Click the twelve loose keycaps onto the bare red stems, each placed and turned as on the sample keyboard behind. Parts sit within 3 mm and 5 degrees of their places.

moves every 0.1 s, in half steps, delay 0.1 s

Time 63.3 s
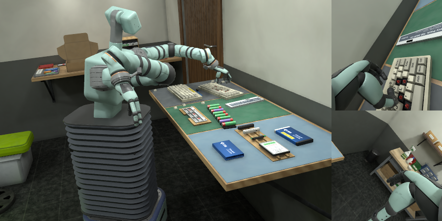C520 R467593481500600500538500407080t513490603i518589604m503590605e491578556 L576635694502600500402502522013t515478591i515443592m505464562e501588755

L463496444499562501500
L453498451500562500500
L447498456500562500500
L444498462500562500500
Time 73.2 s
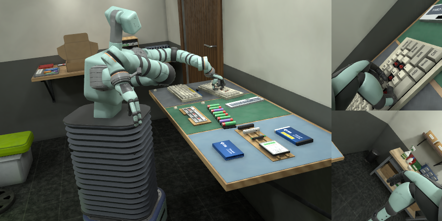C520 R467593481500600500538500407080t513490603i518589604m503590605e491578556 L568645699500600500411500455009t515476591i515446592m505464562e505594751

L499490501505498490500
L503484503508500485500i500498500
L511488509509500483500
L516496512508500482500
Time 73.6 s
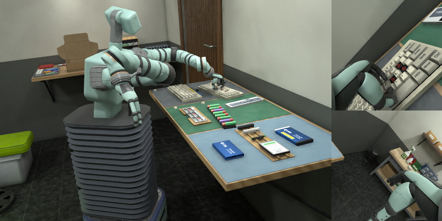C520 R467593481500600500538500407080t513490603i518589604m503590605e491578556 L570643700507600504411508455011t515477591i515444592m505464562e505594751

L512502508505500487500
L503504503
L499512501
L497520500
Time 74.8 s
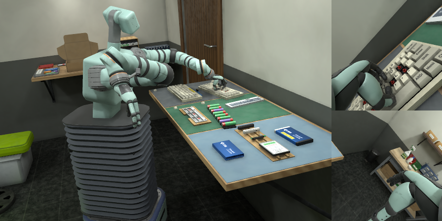C520 R466594480500600500538500407080t513490603i518589604m503590605e492578557 L572645701513599506412514455009t513475588i515443592m505464562e505597750

L500506506t503509507
L501490504
L500472508t502508506
L501454528499496501500t502507504
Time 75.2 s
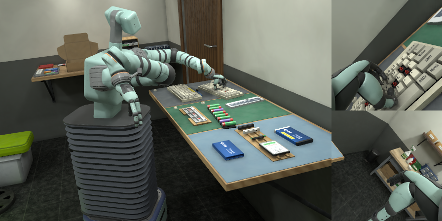C520 R468593481500600500538500407080t513490603i518589604m503590605e492578556 L572643701513599507412514455014t515480593i515443592m505464562e505596751

L507444556497492506500t500499499
L513458577495490507500t499495497
L520482593497490508500t499494496
L522494599495492510500t499496497
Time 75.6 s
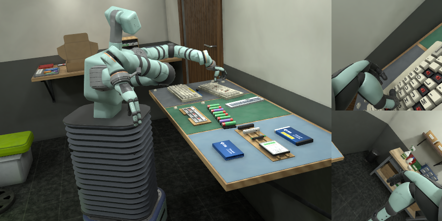C520 R467593481500600500537500407080t513490603i518589604m503590605e491578556 L575635715508600505414509450015t515481593i515443592m505464562e500588756

L521498600494494508500
L519498599495496507500e481480515
L519496599495496507500
L518498597
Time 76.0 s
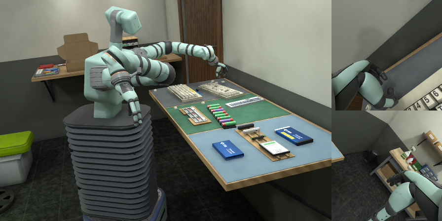C520 R467593481500600500538500407080t513490603i518589604m503590605e491578556 L580635737501600501416501446012t515478591i515443592m505464562e494583760

L518500594500498500500
L517510587
L514522574
L508528547
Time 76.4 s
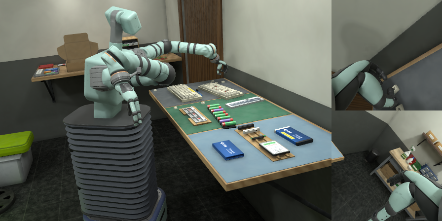C520 R467593481500600500538500407080t513490603i518589604m503590605e492578556 L584637757500600499417500445012t515478590i514443592m505464562e492582762

L503526524
L500514508
hold
hold
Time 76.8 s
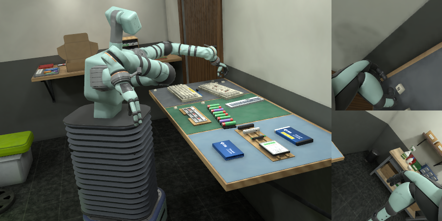C520 R467593481500600500538500407080t513490603i518589604m503590605e492578556 L585642762500600500417500445012t515478590i514443592m505464562e492585762

hold
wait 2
L497498497
hold
hold
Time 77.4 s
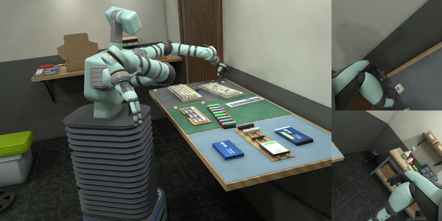C520 R467593481500600500538500407080t513490603i518589604m503590605e492578556 L585642762500600500417500445012t515478590i514443592m505464562e492585762

hold
L497508497
L497522497
L499530499
L497530497t500499500i500503500
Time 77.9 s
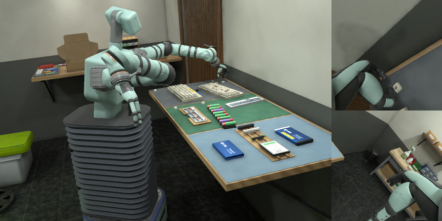C520 R467593481500600500538500407080t513490603i518589604m503590605e492578556 L585645762500600500417500445012t515478590i514443592m505464562e492587762

L496520498t500497500i500505500
L497510500500498500500t500497500
Lt500496500i501505500
L499498499500500500500i501505500
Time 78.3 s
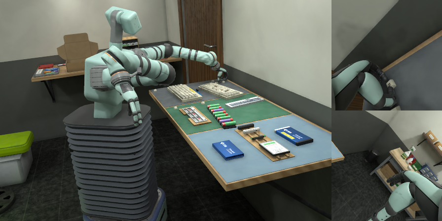C520 R467593481500600500538500407080t513490603i518589604m503590605e492578556 L585650761500600500417500444007t515475591i515447592m505464562e493589761

Li501505500
hold
Lt500500499i500502498m500500499
Lt500498498i500503497m500500497
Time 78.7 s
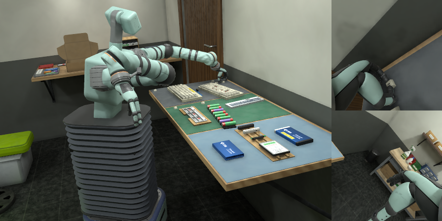C520 R467593481500600500537500407080t513490603i518589604m503590605e492578556 L585650761500600500417500444005t515474591i516451593m505464562e493589761

hold
Lt501496499i501504499m500500497
Lm500500497
hold
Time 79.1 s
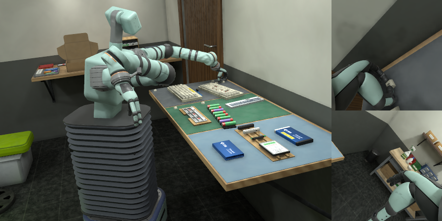C520 R467593481500600500538500407080t513490603i518589604m503590605e492578556 L585650761500600500417500444005t515475590i515451591m505463559e493589761

L497494500t500496498m500500497
L497484500
L496472498
L497464497
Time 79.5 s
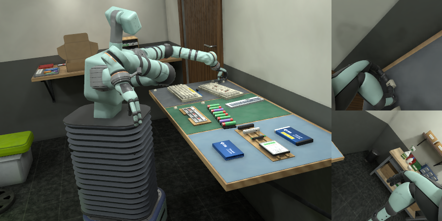C520 R467593481500600500538500407080t513490603i518589604m503590605e492578556 L585649761500600500417500444005t515475591i516451592m505463556e493589761

L496456496500502500500
L495446480500516500500
L494442457500532500500
L492456434500544500500
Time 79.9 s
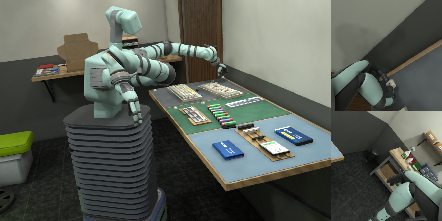C520 R467593481500600500537500407080t513490603i518589604m503590605e492578556 L585640760500600500414500449005t515474590i516451592m505463556e492584762

L488476419500552500500
L488490413500556500500
L489496410500556500500
L487498409499556501500
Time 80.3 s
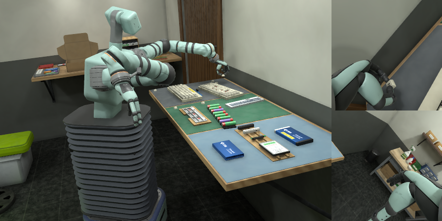C520 R467593481500600500537500407080t513490603i518589604m503590605e492578556 L583635743500600501401500483005t515474590i516451592m505463556e490581763

L487498409499558501500
L489496410497558500500e520514487
L489496410497556500500e523520484
L487498409497556500500
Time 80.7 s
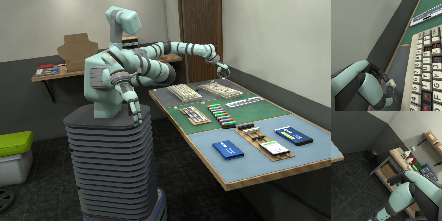C520 R467593481500600500538500407080t513490603i518589604m503590605e491578556 L581635724500600501403500526005t515474590i516451592m505463556e492584762

L489500410500556500500
L489500410500556500500
L489504413499556501500
L489514426499552501500
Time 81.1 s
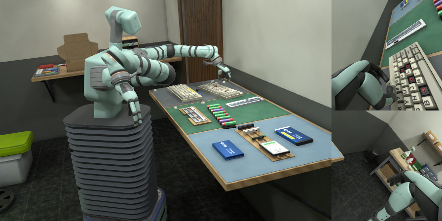C520 R467593481500600500538500407080t513490603i518589604m503590605e492578556 L579635702500600501426499568005t515474590i516451592m505463556e501592755

L491524443499544499500
L493526463499536499500
L495524483500528500500
L496512493500514500500
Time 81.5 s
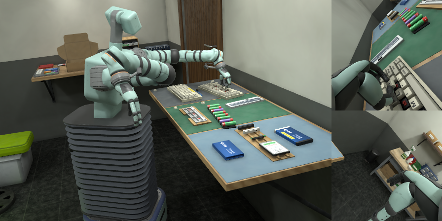C520 R467593481500600500538500407080t513490603i518589604m503590605e492578556 L578640691500600500449500586005t515474590i516451592m505463556e505598750

hold
L497498500500500500500
hold
hold
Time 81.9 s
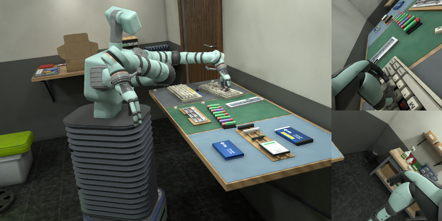C520 R467593481500600500537500407080t513490603i518589604m503590605e491578556 L577642690500600500455500589005t515474590i516451592m505463556e506600748

L500500500
L500506500
L500508500t501496499i500504497m500499499
L499506501t501497499i500503498
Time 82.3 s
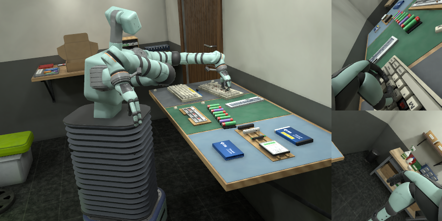C520 R467593481500600500538500407080t513490603i518589604m503590605e491578556 L578644690500600500455500589005t515474590i516451592m505463556e506600748

Lt500499500i500501500m501500500
Lt499500500i501499501m500501501
Lt499501500i500498501
Lt500503500i500497500
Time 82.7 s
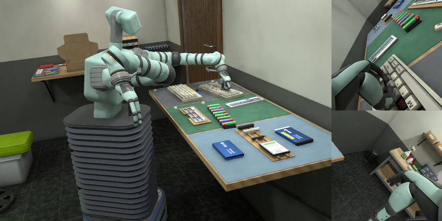C520 R467593481500600500538500407080t513490603i518589604m503590605e492578556 L578645690500600500455500589005t515475591i516451592m506463555e506601748

Lt500504500i500496500
Lt500502500
Lt500499500i500498500
hold
Lt500499500
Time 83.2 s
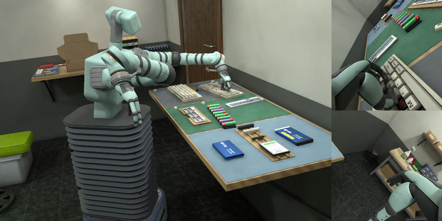C520 R467593481500600500538500407080t513490603i518589604m503590605e492578556 L578644690500600500455500589009t514477591i516447592m505464556e506601748

hold
hold
L497498500500506500500
L496498501500512500500t500497500i499504500m500500507
Lt500495500i500506500
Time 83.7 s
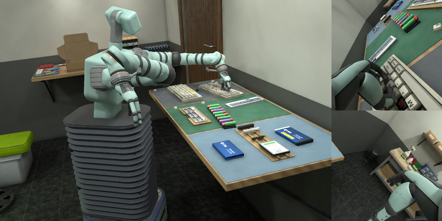C520 R467593481500600500538500407080t513490603i518589604m503590605e492578556 L578645690500600500458500591008t514476591i516447592m505464556e506601748

hold
L497498500i500506500
Lt500501499i500502499
Li500502498m500500499
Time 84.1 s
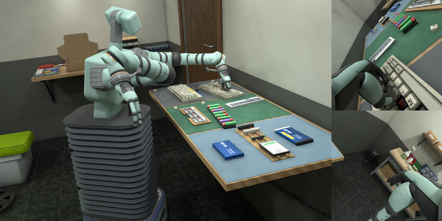C520 R467593481500600500538500407080t513490603i518589604m503590605e492578556 L578644690500600500460500591003t514473591i515451593m505464562e506601747

L499500501m500500498
hold
Lm500500498
Li500500499m500500499
Lt500501500i499496500m500500501
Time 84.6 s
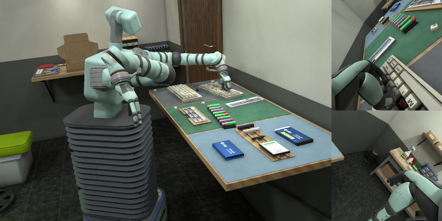C520 R467593481500600500538500407080t513490603i518589604m503590605e491578556 L578645690500600500460500591004t514474590i515451592m505464561e506601747

Lt500502500i499494500m500500502
Li499494500
Li499495500
hold
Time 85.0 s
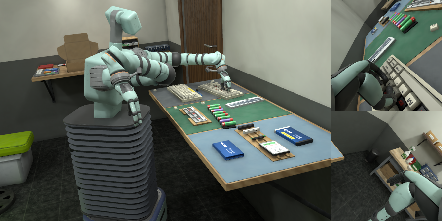C520 R467593481500600500538500407080t513490603i518589604m503590605e492578556 L578645690500600500460500591008t514475590i515447591m505464562e506601747

hold
Li500499501
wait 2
L497490497493500495500t500502501i499497501
L499482493485500492500
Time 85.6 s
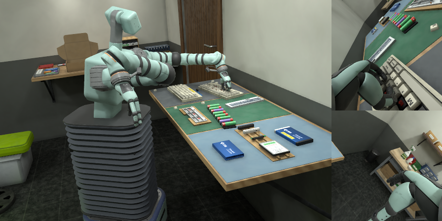C520 R467593481500600500538500407080t513490603i518589604m503590605e492578556 L578645690500600500460500591009t514476590i515444592m505464562e506601747

L502486485481500491500i500499500
L504496478482500492500t500501500i500501499
L501502483489500497500
L499506493496500498500
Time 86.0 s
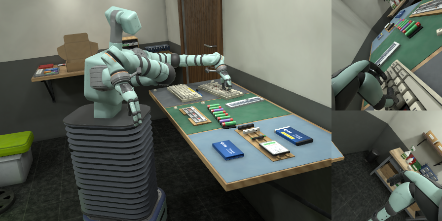C520 R467593481500600500538500407080t513490603i518589604m503590605e491578556 L579643687506599488460514591012t514478591i514442592m505464562e505604748

L497512500
L497518500
L497528500
L499534499
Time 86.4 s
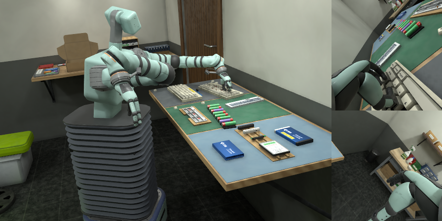C520 R467593481500600500538500407080t513490603i518589604m503590605e491578556 L579644686507599486460516590011t514477589i514443591m505464562e504606748

L501532499
L501532499t502503504
Lt503504504
Lt503504505
